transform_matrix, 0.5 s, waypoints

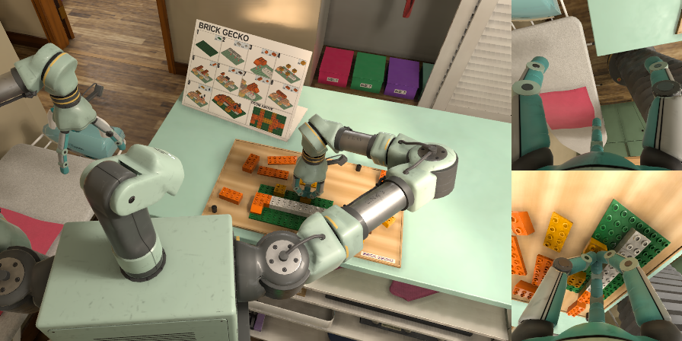R 413 -351 50, 0 0 -100, -94 33 0, 0, tips 0 -8 147, 7 3 147, -5 3 147. L 449 219 235, 0 0 -100, 0 -100 0, 142, tips 0 82 147, 71 -41 147, -71 -41 147. Base. Camera -279 -141 970, 65 -6 -76, -7 -100 2
right matrix: -0.334 -0.942 0.001 0.413 -0.942 0.334 -0.001 -0.351 0.001 -0.002 -1.000 0.050; gripper: 0.000; thumb: 0.000 -0.008 0.147; index: 0.007 0.003 0.147; middle: -0.005 0.003 0.147
left matrix: 1.000 0.001 -0.001 0.449 0.001 -1.000 0.001 0.219 -0.001 -0.001 -1.000 0.235; gripper: 0.142; thumb: 0.000 0.082 0.147; index: 0.071 -0.041 0.147; middle: -0.071 -0.041 0.147
base: 0.000 0.000 0.000

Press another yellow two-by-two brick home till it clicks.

right matrix: -0.333 -0.943 -0.016 0.413 -0.943 0.334 -0.003 -0.351 0.008 0.014 -1.000 0.042; gripper: 0.035; thumb: 0.000 0.018 0.129; index: -0.024 -0.014 0.119; middle: 0.026 -0.015 0.120
left matrix: 1.000 0.000 -0.001 0.450 0.000 -1.000 0.002 0.218 -0.001 -0.002 -1.000 0.235
base: 0.001 0.000 0.000
